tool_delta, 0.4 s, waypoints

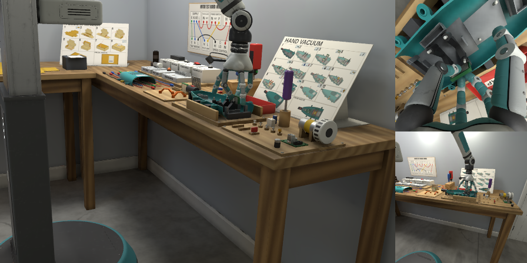R 140 259 1397, -2 100 1, 88 1 47, 12, tips 0 -13 145, 90 -29 145, 9 12 146, -8 12 145, -92 -30 144. Base. Camera 1179, 1 27 96, 100 -4 0

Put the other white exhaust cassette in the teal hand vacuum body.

R501500488500500500503t500498501i518495489m501501500r499501501l487496491
